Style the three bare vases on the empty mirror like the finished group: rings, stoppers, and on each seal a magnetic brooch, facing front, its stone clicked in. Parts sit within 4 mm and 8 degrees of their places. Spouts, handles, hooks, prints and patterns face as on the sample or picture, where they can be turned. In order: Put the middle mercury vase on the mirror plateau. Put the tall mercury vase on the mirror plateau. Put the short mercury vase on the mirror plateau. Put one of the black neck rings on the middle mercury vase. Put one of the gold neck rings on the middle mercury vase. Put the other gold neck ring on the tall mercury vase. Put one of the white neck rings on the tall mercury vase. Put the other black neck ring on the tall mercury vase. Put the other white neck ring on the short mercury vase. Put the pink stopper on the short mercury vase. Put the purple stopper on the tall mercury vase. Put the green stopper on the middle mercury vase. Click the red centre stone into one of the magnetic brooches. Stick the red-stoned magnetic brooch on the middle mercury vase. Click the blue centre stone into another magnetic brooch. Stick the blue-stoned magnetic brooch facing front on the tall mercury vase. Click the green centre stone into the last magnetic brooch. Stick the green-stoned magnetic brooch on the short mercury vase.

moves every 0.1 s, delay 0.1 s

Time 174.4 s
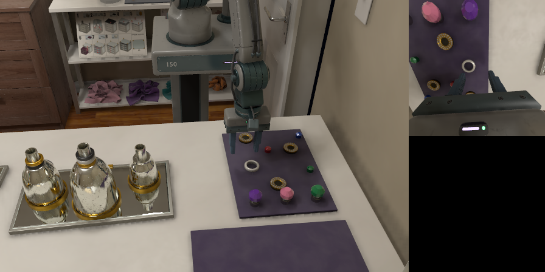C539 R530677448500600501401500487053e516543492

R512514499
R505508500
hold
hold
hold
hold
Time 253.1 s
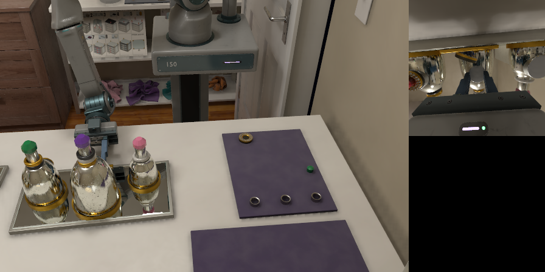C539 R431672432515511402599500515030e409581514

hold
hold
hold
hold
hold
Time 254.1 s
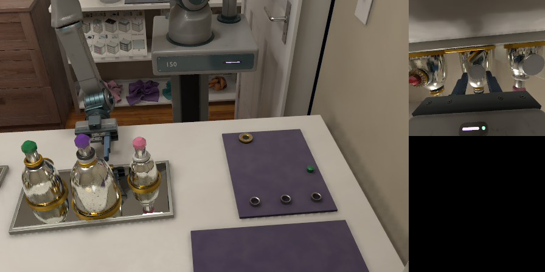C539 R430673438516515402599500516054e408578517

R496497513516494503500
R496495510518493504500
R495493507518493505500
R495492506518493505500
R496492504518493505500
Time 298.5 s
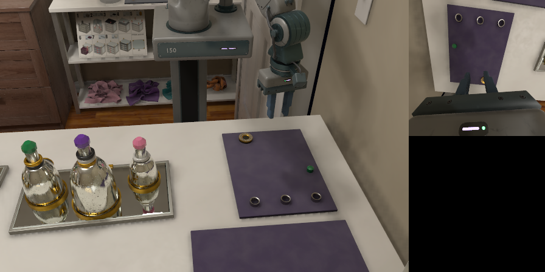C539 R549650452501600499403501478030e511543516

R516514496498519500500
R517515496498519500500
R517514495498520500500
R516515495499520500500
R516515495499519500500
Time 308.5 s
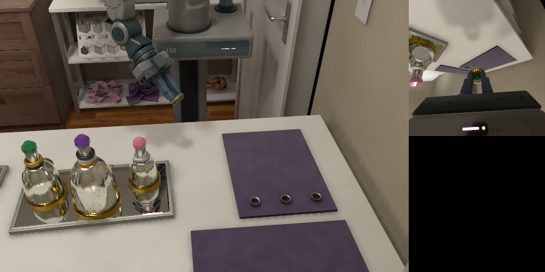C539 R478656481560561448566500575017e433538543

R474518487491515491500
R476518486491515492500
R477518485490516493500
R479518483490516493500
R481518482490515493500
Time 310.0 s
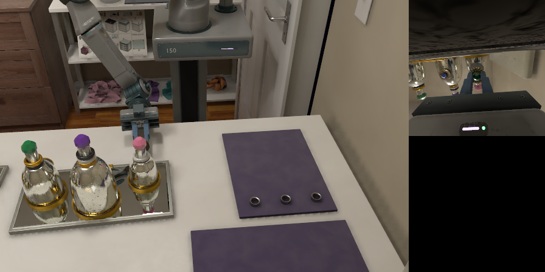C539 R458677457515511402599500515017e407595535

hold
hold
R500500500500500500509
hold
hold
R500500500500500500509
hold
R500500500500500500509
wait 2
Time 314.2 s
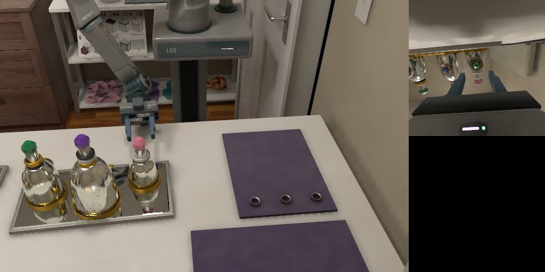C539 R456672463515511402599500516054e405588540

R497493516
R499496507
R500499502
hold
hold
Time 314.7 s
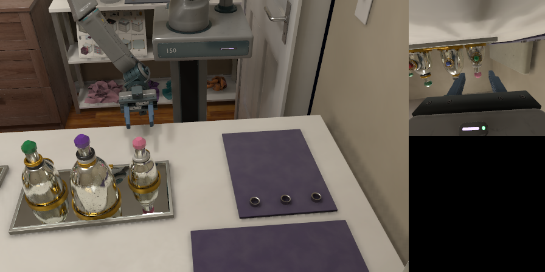C539 R455669469516511402599500516054e404586543

hold
hold
hold
hold
hold
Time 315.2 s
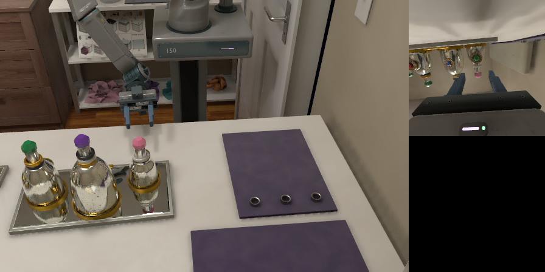C539 R455669469516511402599500516054e404586543

hold
hold
hold
hold
hold
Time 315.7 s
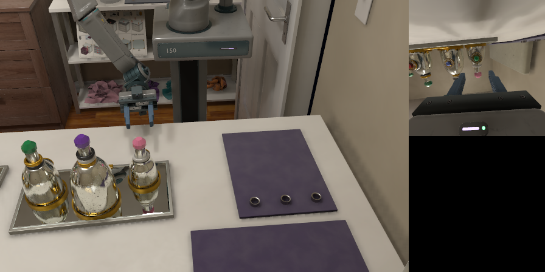C539 R455669469516511402599500516054e404586543

done
